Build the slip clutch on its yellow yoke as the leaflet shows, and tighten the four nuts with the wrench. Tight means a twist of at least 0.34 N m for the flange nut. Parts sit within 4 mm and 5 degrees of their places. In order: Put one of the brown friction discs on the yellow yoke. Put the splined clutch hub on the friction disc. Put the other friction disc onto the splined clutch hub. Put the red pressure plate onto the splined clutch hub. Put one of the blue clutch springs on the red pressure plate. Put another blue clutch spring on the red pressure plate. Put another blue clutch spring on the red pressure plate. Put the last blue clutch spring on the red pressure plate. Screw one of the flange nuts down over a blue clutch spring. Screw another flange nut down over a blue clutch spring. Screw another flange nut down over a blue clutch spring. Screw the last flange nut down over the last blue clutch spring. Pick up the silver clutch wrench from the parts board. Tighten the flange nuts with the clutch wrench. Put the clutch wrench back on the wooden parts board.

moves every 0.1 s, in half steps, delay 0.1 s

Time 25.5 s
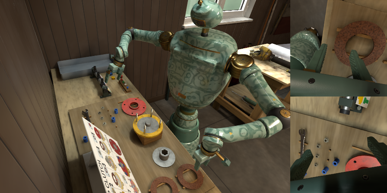C537 R452659502468594489556529577110e480601580 L578689364500600500412500453046e647617378

hold
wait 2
L496514498
L494532497501500502500
L496538498
L499536498
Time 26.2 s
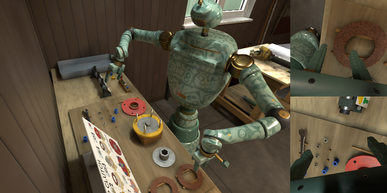C537 R452659502468594489556529577110e480601580 L577693364500600500412500453046e645619378

L500532500
L501528502
L500516500
hold
hold
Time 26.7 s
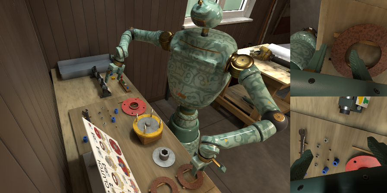C537 R452659502468594489556529577110e480601580 L577700363499600500412500453046e644622379

L501500502500500500469
hold
hold
hold
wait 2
L499480503
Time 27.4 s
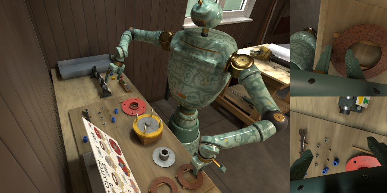C537 R452659502468594489556529577110e480601580 L577700364499600500412500453028e644622379

L495458507
L477444529
L457440554
L445438573
L439436579
